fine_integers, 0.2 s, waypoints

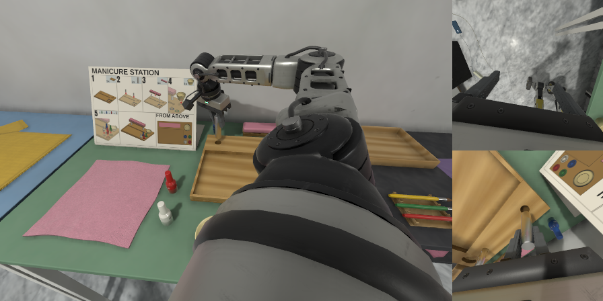R 338 -590 895, -6 -26 -96, 97 -26 1, 23. L 469 323 997, 0 0 -100, 0 -100 0, 110. Base. Head -66 40. Camera 75 -77 1245, 32 -70 -64, -91 -41 0
33841,-59000,89521,23458,18042,-3096,2292,46938,32312,99721,31414,11,-5,11000,0,0,0,-11446,7007

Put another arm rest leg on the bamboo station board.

33913,-58503,88587,23540,18036,-3055,5,46944,32283,99729,31415,10,-1,11000,3,3,5,-11440,7007
